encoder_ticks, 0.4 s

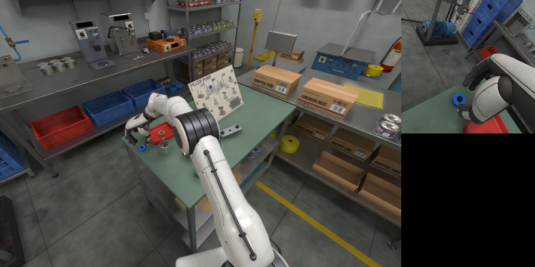R joints -15 51 64 27 54 -89, 764 310 55, 0 2 -100, 42 91 2, 48, tips 22 32 177, 33 101 178, 9 102 178, -14 57 94, -31 56 84. Torso joints 520. Base. Head -13 42. Camera 24 139 743, 72 -16 -67, -22 -98 0
1881,2627,2778,2354,2667,1035,48,22,32,177,33,101,178,9,102,178,-14,57,94,-31,56,84,520,0,0,2048,1904,2528

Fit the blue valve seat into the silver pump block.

1881,2652,2792,2391,2632,1009,50,22,31,177,33,102,178,9,103,178,-14,57,94,-30,56,84,520,0,0,2048,1903,2528
